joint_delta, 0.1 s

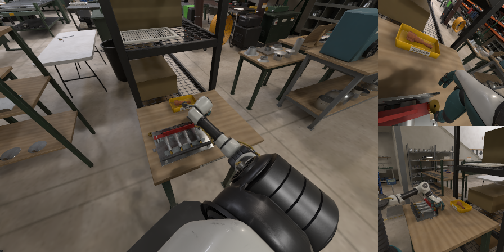R joints 12 36 87 6 -76 53, 459 -541 71, -1 0 -100, 58 -81 0, 62, tips 5 8 124, 24 84 126, 7 84 125, -10 41 66, -21 39 60. Torso joints 440. Base. Head -42 47. Camera 48 -61 682, 50 -46 -73, -67 -74 0

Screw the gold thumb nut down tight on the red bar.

R519477491479494497499t516501501i500500500r500500500l500500500 B500500500
